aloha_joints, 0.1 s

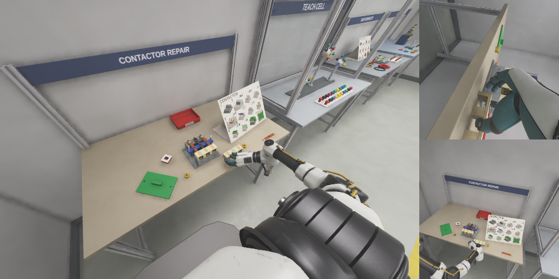R joints -10 54 79 131 -50 -160, 418 -423 29, 85 5 -52, -2 100 7, 63, tips 15 8 124, 24 86 125, 6 86 125, -10 40 66, -22 39 60. Torso joints 455. Base. Head -32 46. Camera 59 -48 709, 59 -36 -72, -52 -85 0
[-0.178, 0.941, 1.373, 2.281, -0.875, -2.798, 0.66, 0.015, 0.008, 0.124, 0.024, 0.086, 0.125, 0.006, 0.086, 0.125, -0.010, 0.040, 0.066, -0.022, 0.039, 0.060, 0.455, 0.000, 0.000, 0.000, -0.550, 0.801]

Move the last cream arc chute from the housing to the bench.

[-0.248, 1.024, 1.446, 2.379, -0.821, -2.807, 0.66, 0.015, 0.008, 0.124, 0.024, 0.086, 0.125, 0.006, 0.086, 0.125, -0.010, 0.040, 0.066, -0.022, 0.039, 0.060, 0.455, 0.000, 0.000, 0.000, -0.549, 0.801]
